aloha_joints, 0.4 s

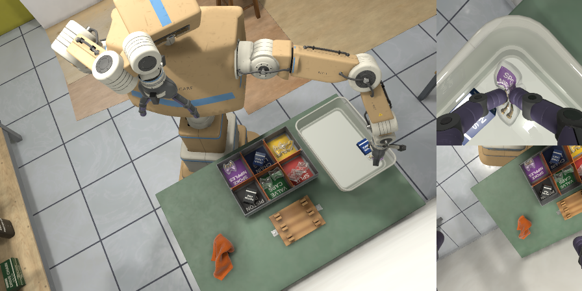R joints 155 -18 -125 51 68 107 -147, 254 45 618, 9 0 -100, 0 100 0, 126, tips 0 -74 146, 0 74 147. L joints 17 88 -75 68 -30 8 -108, 138 725 49, 2 15 -99, 99 -12 0, 2, tips 0 9 145, 0 -10 145. Torso joints 645. Base. Camera 658 331 1440, -36 -16 -92, -10 99 -13
[0.295, 1.528, -1.312, 1.182, -0.523, 0.139, -1.880, 0.02, 0.000, 0.009, 0.145, 0.000, -0.010, 0.145, 2.699, -0.311, -2.180, 0.899, 1.194, 1.868, -2.564, 1.00, 0.000, -0.074, 0.146, 0.000, 0.074, 0.147, 0.645, 0.000, 0.000, 0.000]

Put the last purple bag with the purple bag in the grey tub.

[0.455, 1.800, -1.300, 1.680, -0.700, -0.021, -1.643, 0.00, 0.000, 0.000, 0.142, 0.000, 0.003, 0.140, 2.698, -0.311, -2.182, 0.899, 1.197, 1.867, -2.564, 1.00, 0.000, -0.074, 0.146, 0.000, 0.074, 0.147, 0.646, 0.000, 0.000, 0.000]
